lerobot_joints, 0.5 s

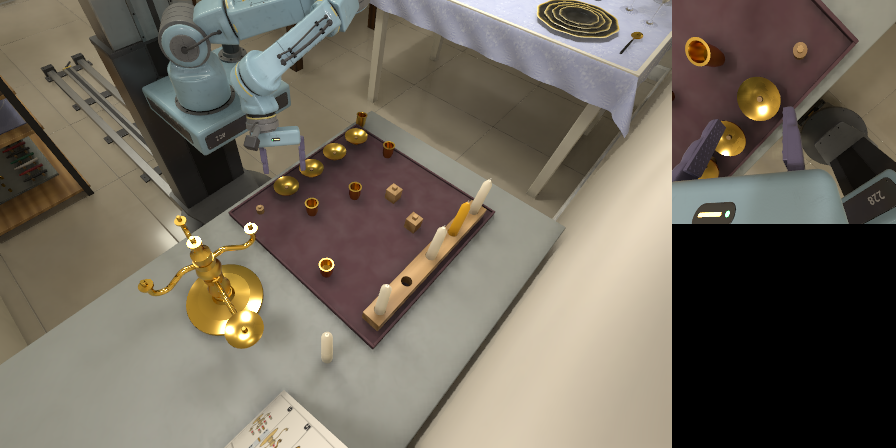R joints -55 75 -89 144 -55 -73 -39, 433 -71 76, 35 -27 -90, -61 -79 0, 72. Torso joints 480. Camera 942 -390 684, -39 42 -82, 72 70 2
{"j1.pos": -54.5, "j2.pos": 75.1, "j3.pos": -88.6, "j4.pos": 143.9, "j5.pos": -54.9, "j6.pos": -72.7, "j7.pos": -38.9, "grip.pos": 100, "t1.pos": 480.0}

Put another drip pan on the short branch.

{"j1.pos": -52.1, "j2.pos": 77.6, "j3.pos": -84.5, "j4.pos": 142.4, "j5.pos": -50.2, "j6.pos": -72.8, "j7.pos": -40.0, "grip.pos": 100, "t1.pos": 479.0}
